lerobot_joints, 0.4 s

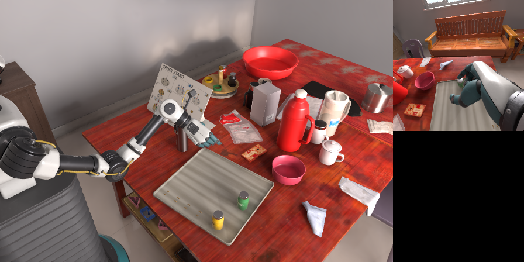R joints 47 -1 78 -45 -88 103, 647 -351 319, 67 -12 -73, -18 -98 0, 30, tips 15 16 124, 15 78 125, 7 44 74, -10 40 66, -21 39 59. Torso joints 341. Base. Camera -10 -1003 1124, 50 58 -64, 76 -65 0
{"j1.pos": 47.2, "j2.pos": -1.1, "j3.pos": 78.0, "j4.pos": -44.9, "j5.pos": -87.7, "j6.pos": 103.3, "grip.pos": 32, "thumb_x.pos": 15.3, "thumb_y.pos": 15.6, "thumb_z.pos": 124.0, "index_x.pos": 15.1, "index_y.pos": 78.2, "index_z.pos": 125.0, "middle_x.pos": 6.6, "middle_y.pos": 43.6, "middle_z.pos": 73.9, "ring_x.pos": -9.8, "ring_y.pos": 40.4, "ring_z.pos": 66.1, "little_x.pos": -21.2, "little_y.pos": 39.2, "little_z.pos": 59.4, "t1.pos": 341.1, "forward.pos": 0.0, "left.pos": 0.0, "turn_left.pos": 0.0}

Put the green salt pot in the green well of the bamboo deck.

{"j1.pos": 47.3, "j2.pos": -1.2, "j3.pos": 77.9, "j4.pos": -45.1, "j5.pos": -87.7, "j6.pos": 103.3, "grip.pos": 32, "thumb_x.pos": 15.8, "thumb_y.pos": 15.3, "thumb_z.pos": 124.1, "index_x.pos": 15.1, "index_y.pos": 78.2, "index_z.pos": 125.0, "middle_x.pos": 6.6, "middle_y.pos": 43.6, "middle_z.pos": 74.0, "ring_x.pos": -9.8, "ring_y.pos": 40.6, "ring_z.pos": 66.1, "little_x.pos": -20.9, "little_y.pos": 39.2, "little_z.pos": 59.4, "t1.pos": 341.1, "forward.pos": -1.9, "left.pos": -47.3, "turn_left.pos": 0.0}
